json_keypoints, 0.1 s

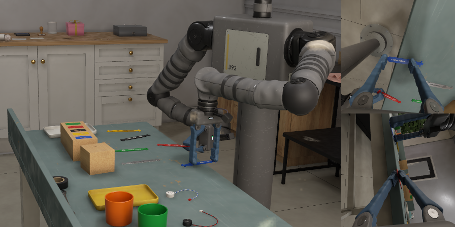R 258 -111 1, 98 20 0, 0 0 100, 1. L 354 44 18, 1 -1 -100, 96 -29 1, 66. Camera 1673 1127 598, -71 -66 -25, -69 72 3
{"right": {"points": [140.7, -134.5, 1.3, 258.3, -110.5, -8.9, 258.3, -110.5, 11.9]}, "left": {"points": [352.4, 45.3, 137.7, 394.7, 31.4, 18.3, 312.5, 56.4, 17.2]}}

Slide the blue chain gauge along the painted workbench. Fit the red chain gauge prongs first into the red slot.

{"right": {"points": [141.8, -134.3, 6.0, 259.3, -109.4, -3.1, 259.0, -109.1, 16.9]}, "left": {"points": [350.7, 46.4, 137.7, 392.4, 33.1, 17.9, 310.0, 58.2, 17.5]}}
